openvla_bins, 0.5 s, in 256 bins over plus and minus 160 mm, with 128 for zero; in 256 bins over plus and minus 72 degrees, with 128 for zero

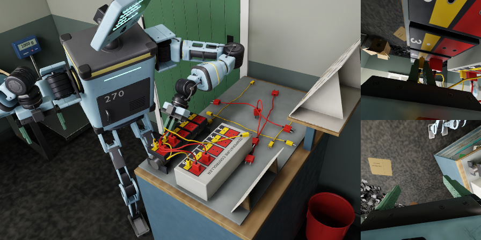R -464 44 1067, 11 79 60, 85 -39 36, 110. L -58 55 1281, -39 92 -1, 76 32 -56, 12. Base. Camera 936, -11 -79 -60

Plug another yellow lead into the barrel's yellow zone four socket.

128 128 128 128 128 128 255 127 140 133 129 128 128 0 128 128 128
